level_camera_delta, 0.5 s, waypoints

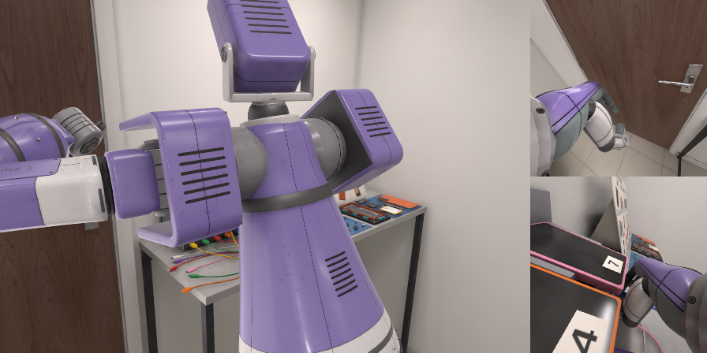R 4 530 1335, -4 97 24, 81 -11 57, 0, tips 18 37 105, 18 57 107, 7 45 63, -10 43 55. L -437 295 791, 3 94 35, 100 0 -9, 12, tips 18 -28 106, 18 -66 108, 6 -44 74, -10 -40 66. Base. Camera 1428, 0 27 96, 100 -1 0

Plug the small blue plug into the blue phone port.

R492500506500500500500t503520488i505480487m500500500r500500500 L498501502500500500501t500500501i500500499m500500500r500500500 B500500500
